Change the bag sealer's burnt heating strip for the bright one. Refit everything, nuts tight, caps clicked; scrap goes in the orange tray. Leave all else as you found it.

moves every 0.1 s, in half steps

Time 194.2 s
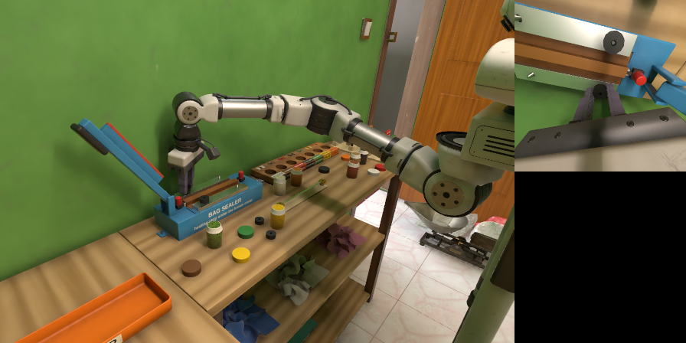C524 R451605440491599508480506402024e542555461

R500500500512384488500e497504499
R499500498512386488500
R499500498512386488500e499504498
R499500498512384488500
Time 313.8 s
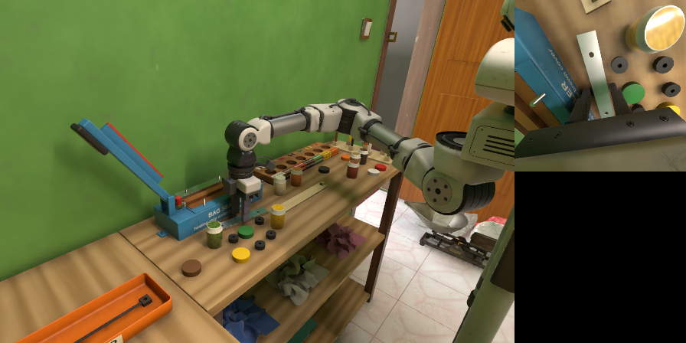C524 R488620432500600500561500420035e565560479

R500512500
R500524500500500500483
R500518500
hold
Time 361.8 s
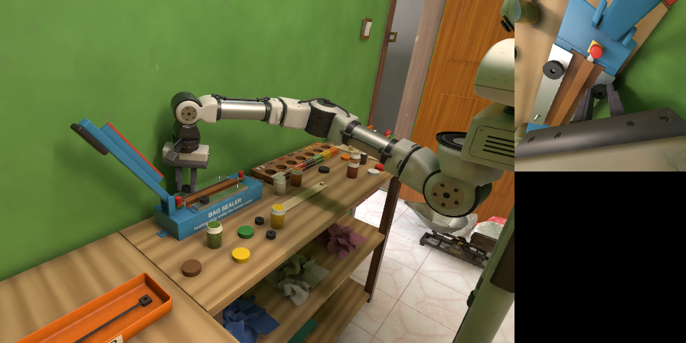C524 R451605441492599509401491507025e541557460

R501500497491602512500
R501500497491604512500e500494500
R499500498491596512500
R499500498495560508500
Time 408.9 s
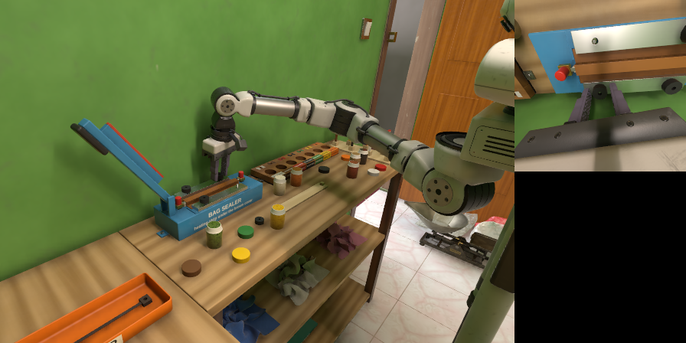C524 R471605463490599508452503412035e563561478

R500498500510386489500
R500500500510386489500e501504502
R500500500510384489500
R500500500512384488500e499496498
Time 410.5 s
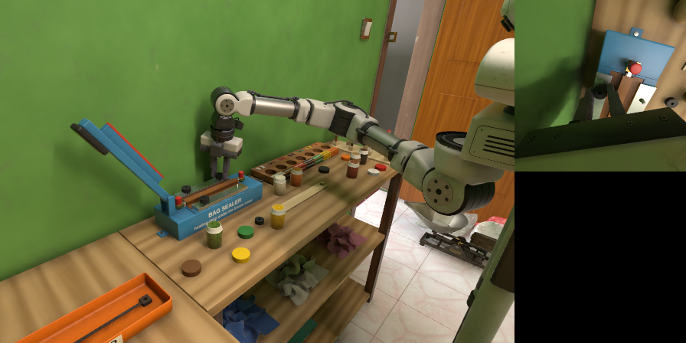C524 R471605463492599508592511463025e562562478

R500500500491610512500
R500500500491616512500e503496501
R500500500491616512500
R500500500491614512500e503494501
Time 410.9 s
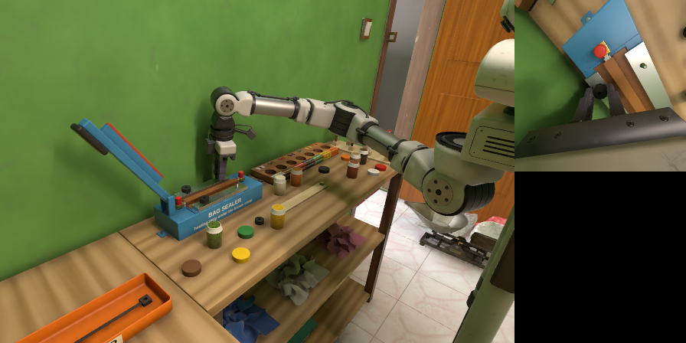C524 R471606463491599508531510406025e562562478

R500500500491614512500
R500500500491616512500
R500500500491616512500e500498500
R500500500488614512500
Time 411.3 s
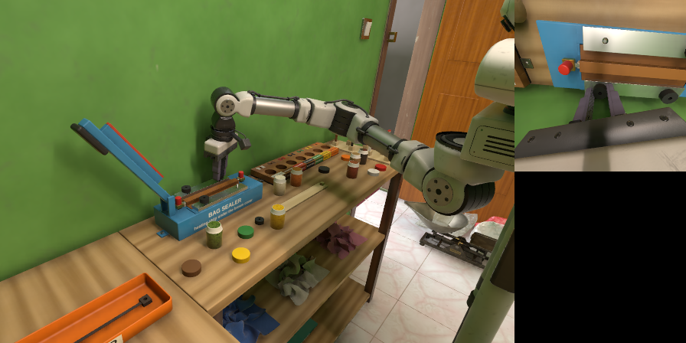C524 R471606463491599509448503415024e563562478

R500500500488614512500e500496500
R500500500490616511500
R500500500491616512500e500498500
R499500498489614513500e503496501
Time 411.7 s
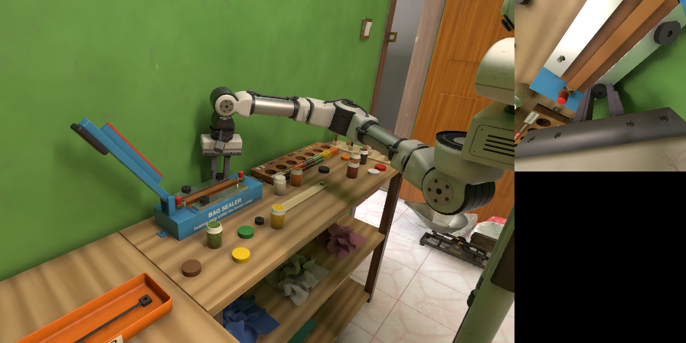C524 R471606463492599509401493485024e562561477

R499500498489614513500
R500500500489614513500e503496501
R500500500490616515500
R500500500492608514500
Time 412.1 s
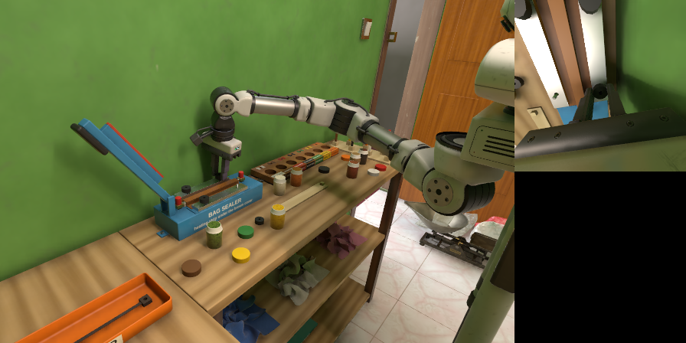C524 R471606463492599508425488565025e562560477

R500500500495566508500e503496501
R499500498498524504500
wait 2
R500500500501500502510
hold
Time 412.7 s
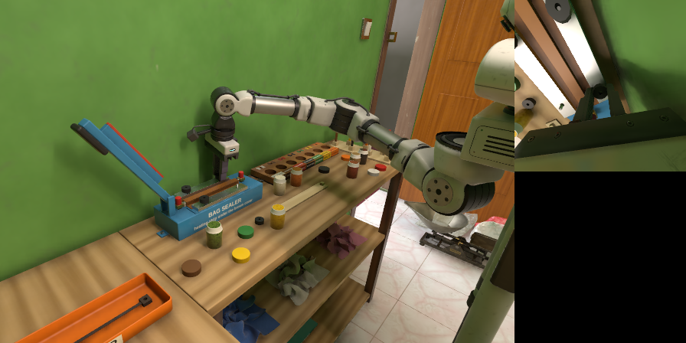C524 R471606463491599508440488579025e563560477

hold
hold
hold
hold
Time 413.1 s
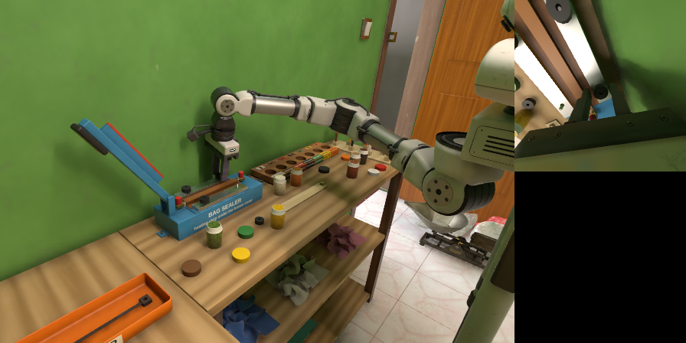C524 R471606462491599508440488579035e563560478

R500500500502492499500
R500500500504452495500
R500500500508408490500
R500500500509388488500e500502500
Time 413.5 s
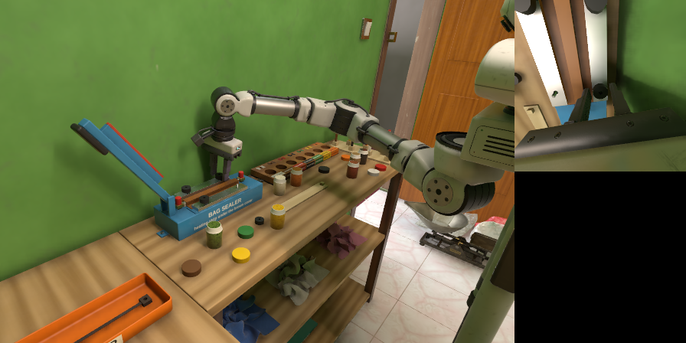C524 R471605463491599509411488543035e563561478

R500502500509386488500
R498500501510386489500e500500500
R498500501510386489500
R500500500510384489500e500498500
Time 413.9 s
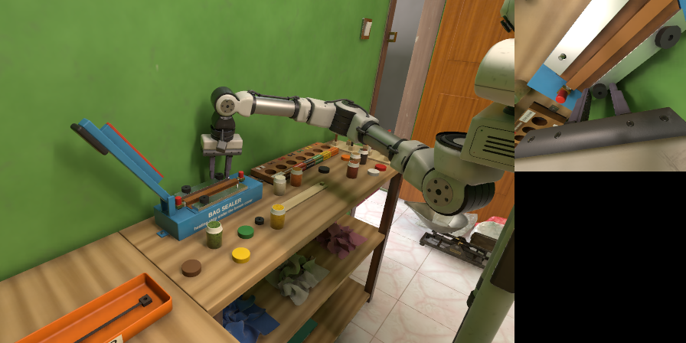C524 R471606463491599508409495459035e563561478

R500500500509384488500
R500500500512386488500
R499502498510386489500e501504502
R500500500509386488500
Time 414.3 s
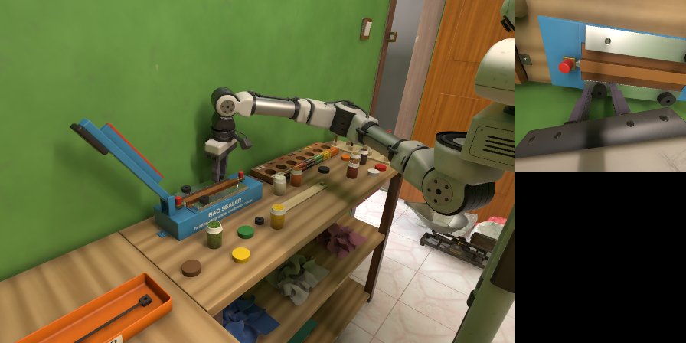C524 R471606463490599508472505404035e563562478

R500498500509386488500e499496498
R500500500510384489500
R500500500510384489500
R500500500510386489500e500500500
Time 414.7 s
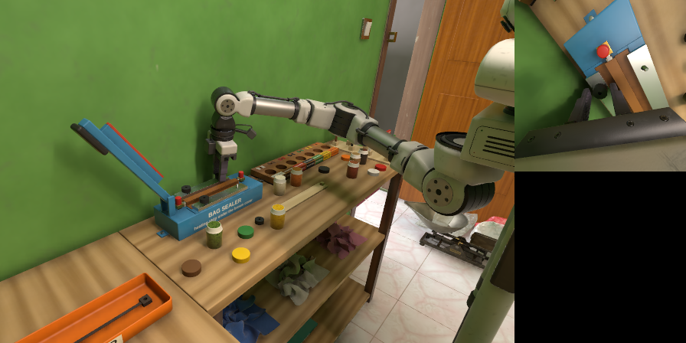C524 R471606463491599507555511418035e563563478

R500500500510386489500
R500500500512384488500e500500500
R500500500510392489480
R500500500506434494500
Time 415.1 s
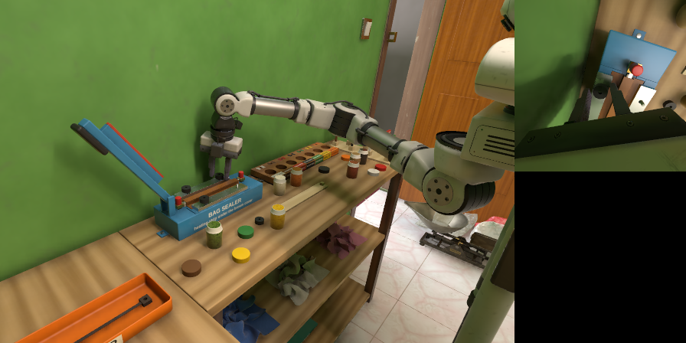C524 R471605463491599508598510483035e562563478

R500500500501478497500
hold
R500500500500500500500
hold
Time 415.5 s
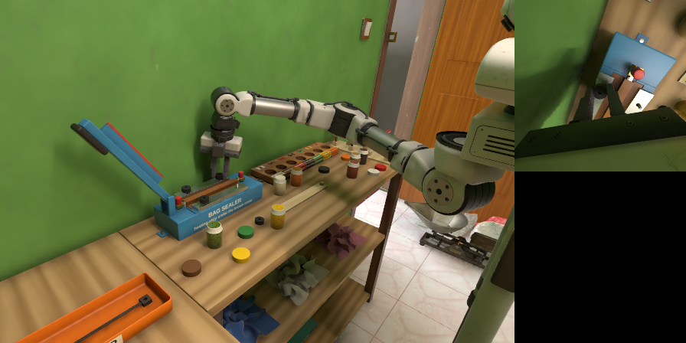C524 R471605463491599507599510487024e562563478

R500500500501508502500
R500500500499544505500e502490499
R500500500493584509500
R500500500491604512500e504500502
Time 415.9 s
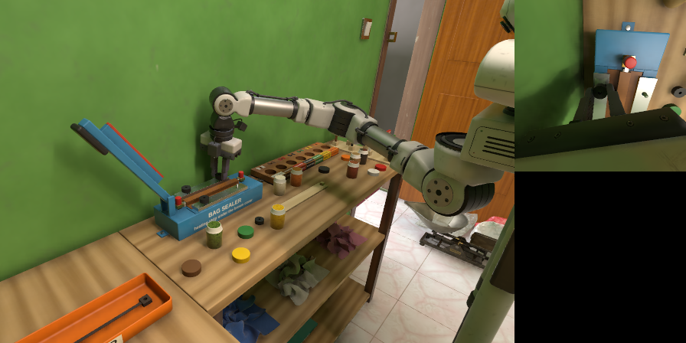C524 R471606463493599508584510447024e562562477

R500500500490610515500
R500500500492608514500e508502505
R500500500492608514500e507496503
R500502500494608513500
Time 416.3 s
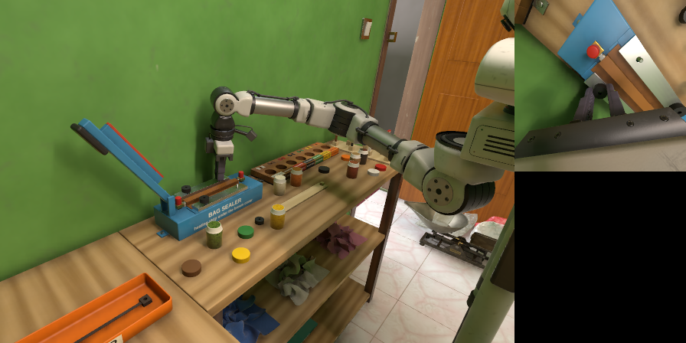C524 R471606463491599507518509402024e562562478

R500502500494608513500e503496501
R500502500493608511500
R500502500491608512500e500496500
R500502500490606511500
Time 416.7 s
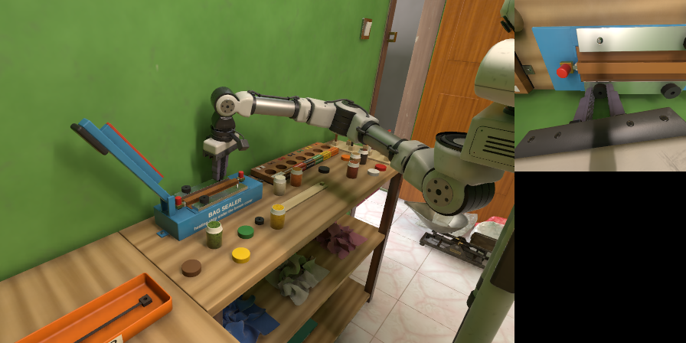C524 R471606463491599509441502420024e563561478

R500502500490606511500e500498500
R499500498491608512500
R499500498489608513500e504502502
R499500498488608514500
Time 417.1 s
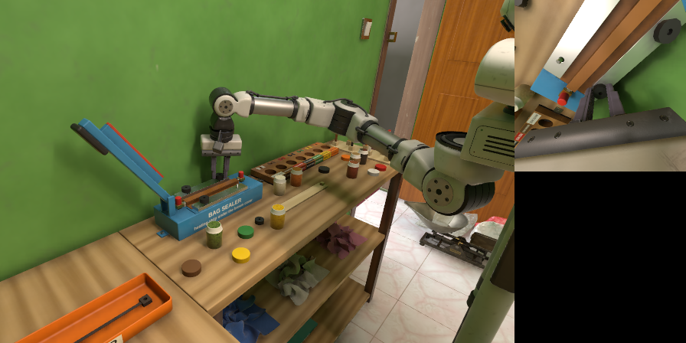C524 R471606463493599509401494487024e562561477

R500500500489608516500e505502504
R500500500490610515500e507496503
R500500500492608514500
R500500500493594511500e505496501
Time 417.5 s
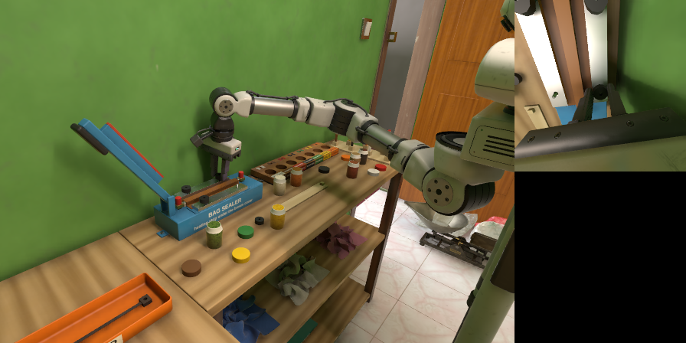C524 R471606462492599509421489560026e562561477

R501500502495574510500
R501500502497544507500
hold
hold
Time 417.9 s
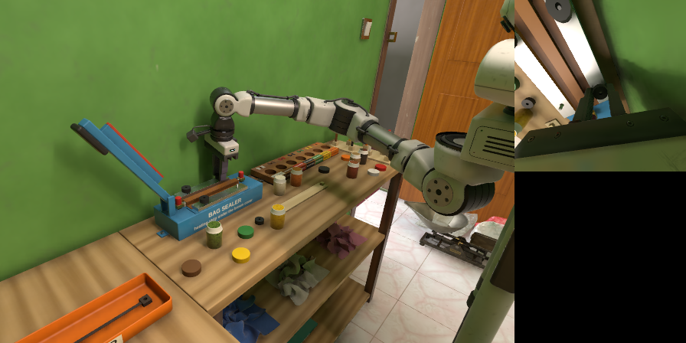C524 R471606463492599508439489579025e562560477

R500500500501500502510
R500500500501500502509
hold
hold
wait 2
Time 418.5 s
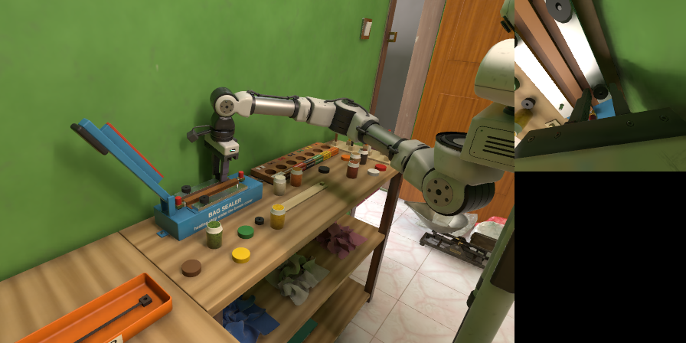C524 R471606463492599508440488579034e562560477

R500496500
R500480500
R504464495500496500500
R522464475500468496500
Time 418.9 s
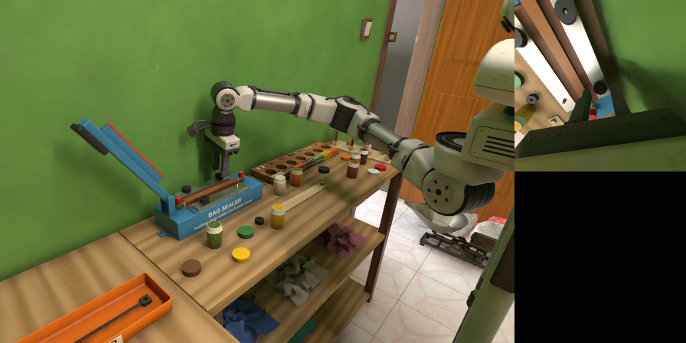C524 R472601461491599508436488576034e563559477

R543474451501438490500e521486508
R560488433502424487500e525488511
R570496426500420488500
R574500421498418489500
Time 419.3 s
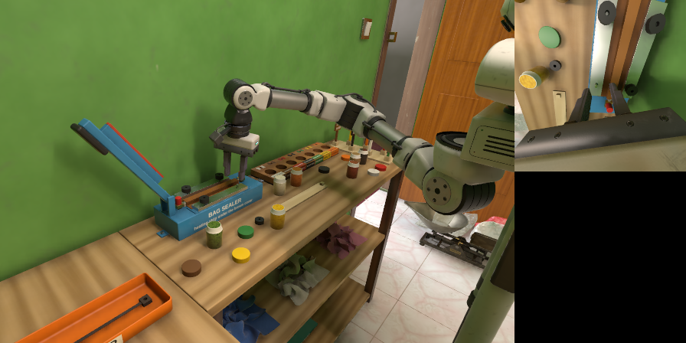C524 R485598447495600505404493529034e568557479

R572506422497416490500e527490510
R568526427496408489500e523490507
R560546433497400490500e510522508
R542570454498402492500e502550511
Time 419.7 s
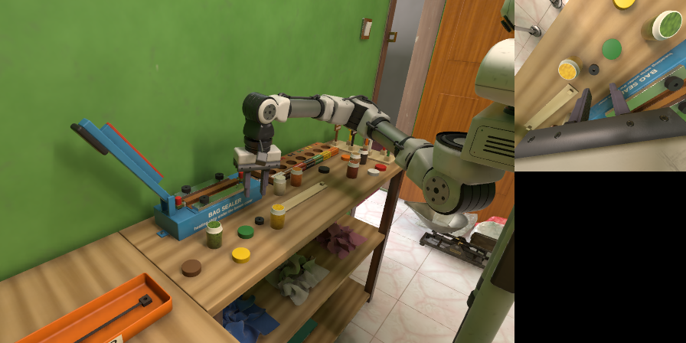C524 R499605432498600502409499459034e572558482

R526582473499412494500e499558510
R512570486498438497500e499546505
R504548495498464497500
R500524500499484498500
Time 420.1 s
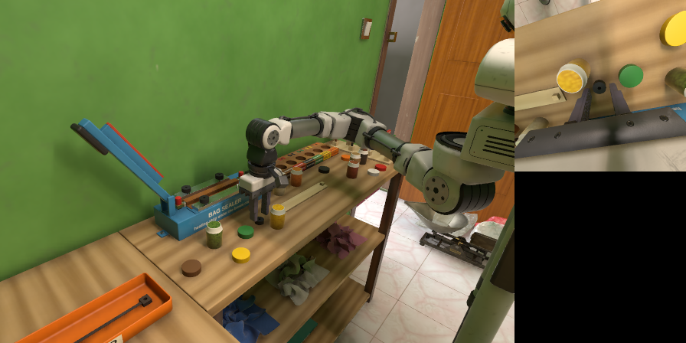C524 R501618429500600500432500426034e572568483

hold
R500500500
R500500500
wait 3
R500508500
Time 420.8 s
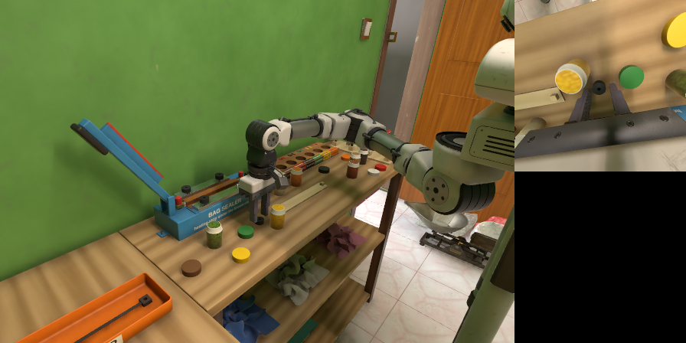C524 R501619429500600500432500426034e572569483

R500516500
R500520500
R500518500
hold
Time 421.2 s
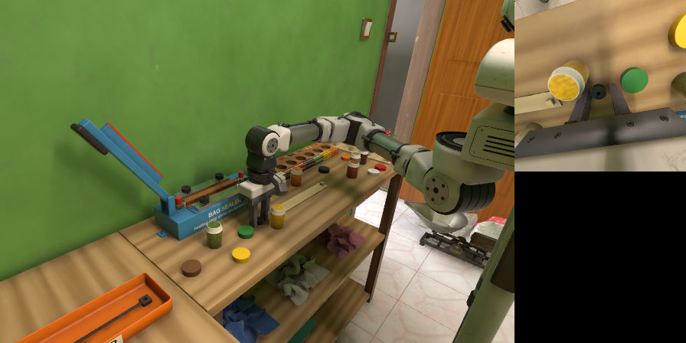C524 R501623429500600500432500426034e572571483

R501502502
R501500502500500500480
R500500500
hold
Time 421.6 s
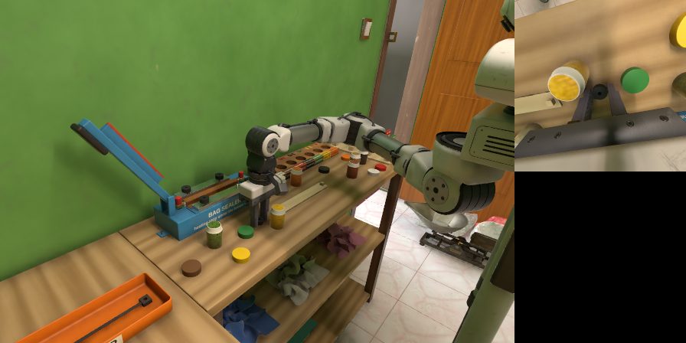C524 R501623429500600500432500426025e573571484

hold
hold
hold
R500482500500470500500
R500464500500438500500
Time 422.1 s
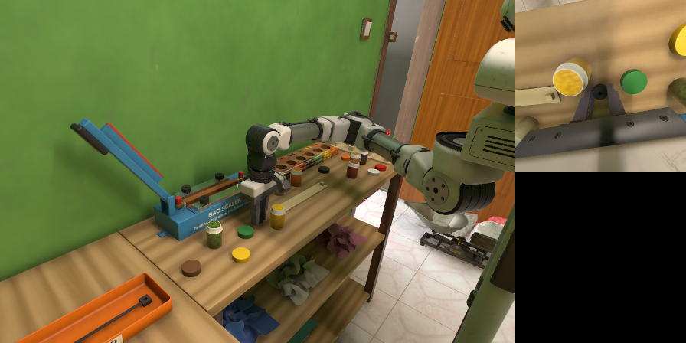C524 R501620429499600500445500417025e573571484

R500454500499414498500e495482496
R498452501501396497500e496482498
R498454504501388497500e499478498
R496458505499388498500e502462496
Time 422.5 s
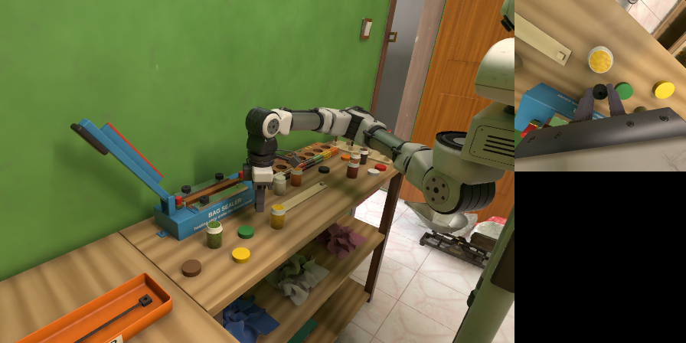C524 R501610430500600500519500402025e572567483

R492462507499388498500e503470498
R490464511499386498500e501466495
R489470513501386497500e501478497
R487472517502386499500e500476496
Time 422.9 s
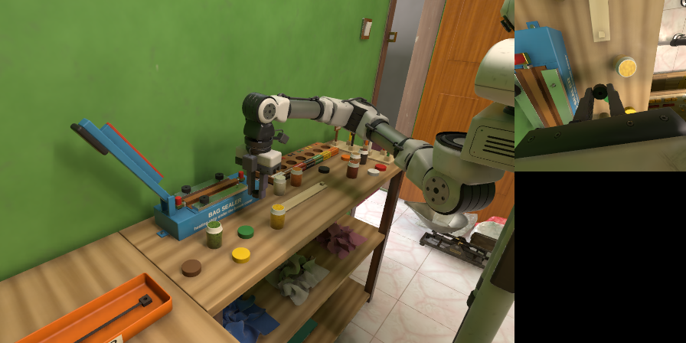C524 R499602432500600500587500450025e572560482

R482478520500386500500e500480496
R480482526499388498500e496496498
R476488531499388498500e487516498
R473494533499386498500e493498497
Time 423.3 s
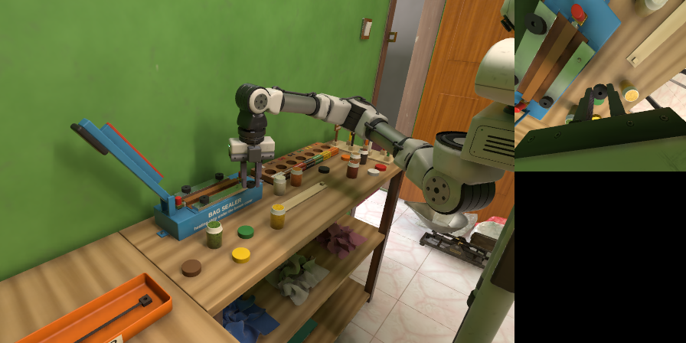C524 R494599438500600499595500532025e571559481

R472500535502386499500e495490496
R470500536502386499500e492496495
R470504536499386498500e491488493
R473506533499390498500e492494495
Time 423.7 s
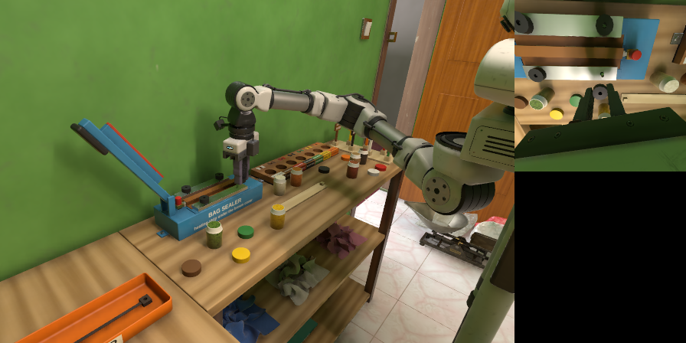C524 R488599446501600500538500592025e569557480

R480510526500408500500e493512500
R489518516500430500500e494520501
R495514508500460500500
hold
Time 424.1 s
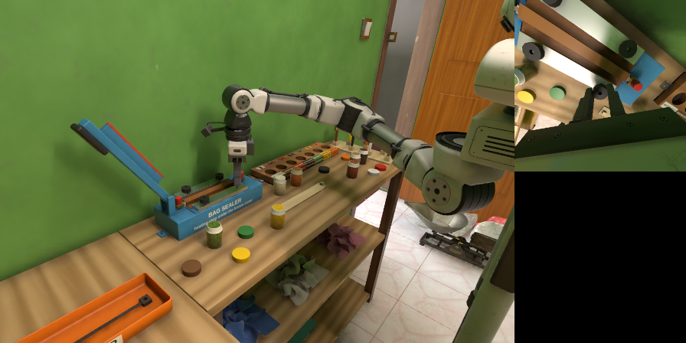C524 R485602449500600500496500600025e568560480

R500500500
hold
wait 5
R498508501
R498514501
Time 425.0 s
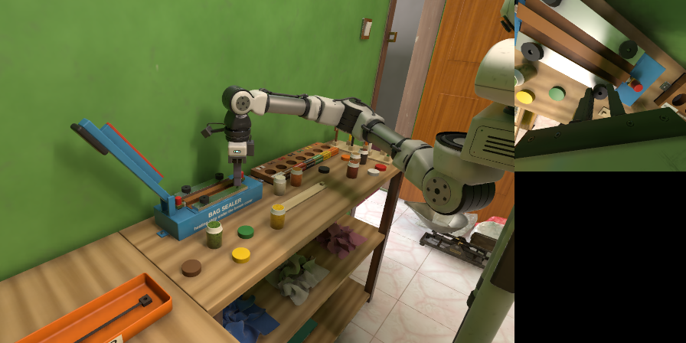C524 R485603449500600500496500600025e568560480

R500516500
R500516500
hold
R499502498
hold
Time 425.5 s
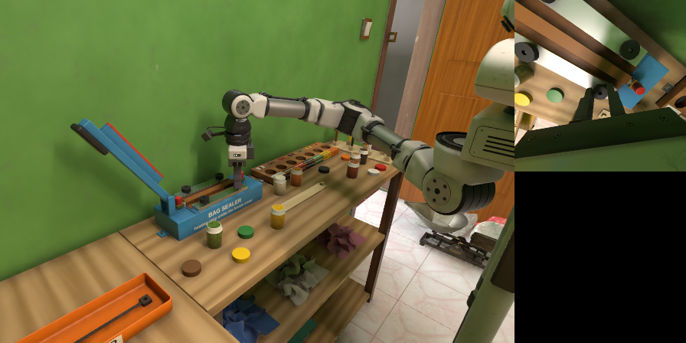C524 R485605449501600500496500600025e568562480

hold
R499502498501546502500
R499502498501594502500e502488499
R499502498501612502500e503480498
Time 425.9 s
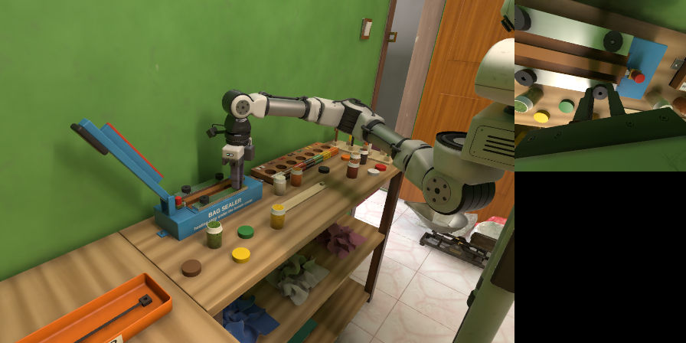C524 R485605449501600500540500592025e568561480

R499502498501614502500
R499502498501616502500e503484498
R499502498501616502500
R499502498502614503500e505478497
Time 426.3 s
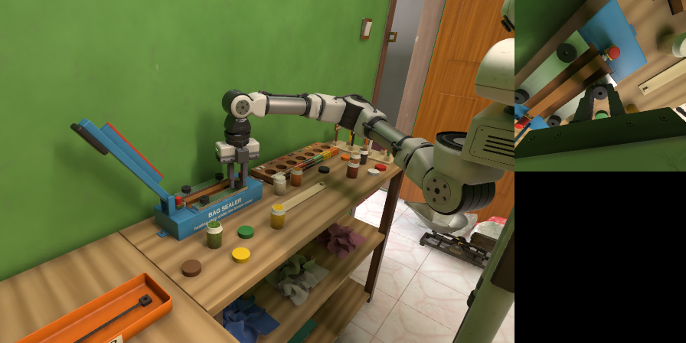C524 R485605449501600499596499529024e569557480

R500502500502614503500
R500502500499614503500e505478497
R500502500499614503500
R500502500502614503500e507476496
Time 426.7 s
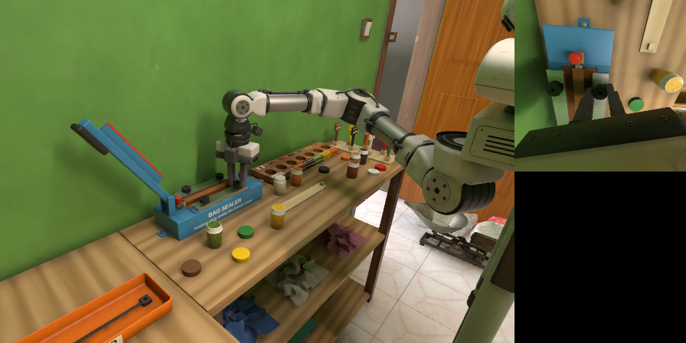C524 R485605449500600499585499447024e570553479

R500502500502614503500e506472494
R500502500501614502500
R500502500501614502500e505474492
R500502500502614503500e502496499
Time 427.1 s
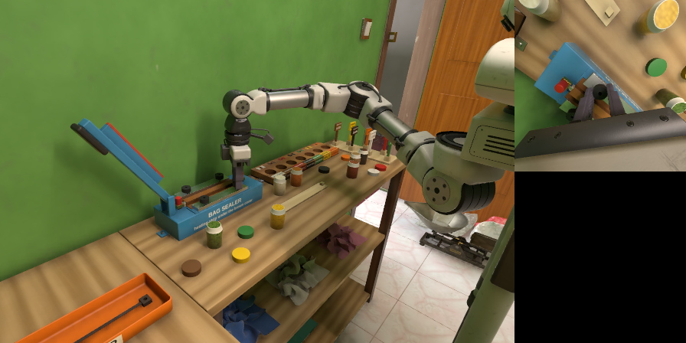C524 R485605449500600499515499401024e571547478

R500502500502614503500
R500502500501614502500
R500502500501614502500e497502499
R500502500501614502500
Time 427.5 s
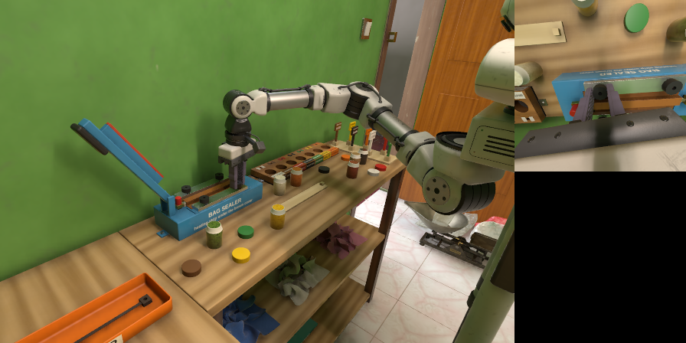C524 R485606449500600500435500424024e571548478

R500502500501614502500
R500502500501614502500e498504501
R500502500501614502500
R500502500501614502500
